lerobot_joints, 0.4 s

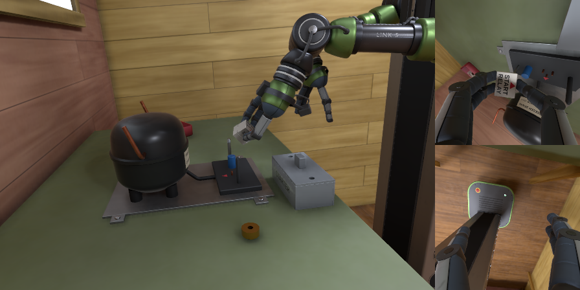R joints 2 -45 126 38 -94 72, 160 -156 910, 0 0 -100, 26 -97 0, 126, tips 0 -75 146, 12 74 147, -12 74 147. L joints -16 -22 117 -17 -68 -70, 429 99 953, 44 -53 -73, 28 85 -44, 25, tips 0 19 144, 12 -23 147, -12 -23 147. Torso joints 772. Base. Camera 564 766 1154, -8 -94 -32, -99 11 -8
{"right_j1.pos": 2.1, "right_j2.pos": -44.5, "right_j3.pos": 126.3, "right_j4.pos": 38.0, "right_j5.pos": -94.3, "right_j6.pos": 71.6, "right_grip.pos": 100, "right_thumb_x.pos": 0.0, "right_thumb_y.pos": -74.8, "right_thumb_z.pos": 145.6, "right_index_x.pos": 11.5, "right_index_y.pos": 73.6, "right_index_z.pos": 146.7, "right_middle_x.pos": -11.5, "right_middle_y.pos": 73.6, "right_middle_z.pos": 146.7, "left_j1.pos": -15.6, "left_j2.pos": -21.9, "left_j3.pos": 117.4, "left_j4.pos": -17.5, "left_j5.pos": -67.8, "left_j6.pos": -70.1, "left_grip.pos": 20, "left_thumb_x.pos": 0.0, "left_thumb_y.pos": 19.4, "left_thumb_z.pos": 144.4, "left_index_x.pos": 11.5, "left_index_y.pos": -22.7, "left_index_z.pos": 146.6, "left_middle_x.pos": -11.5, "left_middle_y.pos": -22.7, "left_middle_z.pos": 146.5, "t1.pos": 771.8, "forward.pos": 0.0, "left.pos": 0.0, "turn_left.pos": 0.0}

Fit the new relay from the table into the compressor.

{"right_j1.pos": 2.2, "right_j2.pos": -44.5, "right_j3.pos": 126.3, "right_j4.pos": 38.0, "right_j5.pos": -94.3, "right_j6.pos": 71.6, "right_grip.pos": 100, "right_thumb_x.pos": 0.0, "right_thumb_y.pos": -74.8, "right_thumb_z.pos": 145.6, "right_index_x.pos": 11.5, "right_index_y.pos": 73.6, "right_index_z.pos": 146.8, "right_middle_x.pos": -11.5, "right_middle_y.pos": 73.6, "right_middle_z.pos": 146.7, "left_j1.pos": -17.9, "left_j2.pos": -12.0, "left_j3.pos": 113.5, "left_j4.pos": -25.3, "left_j5.pos": -71.4, "left_j6.pos": -113.2, "left_grip.pos": 8, "left_thumb_x.pos": 0.0, "left_thumb_y.pos": -10.7, "left_thumb_z.pos": 128.4, "left_index_x.pos": 11.5, "left_index_y.pos": 5.0, "left_index_z.pos": 134.7, "left_middle_x.pos": -11.5, "left_middle_y.pos": 5.2, "left_middle_z.pos": 134.5, "t1.pos": 771.8, "forward.pos": 0.1, "left.pos": -0.1, "turn_left.pos": 0.0}
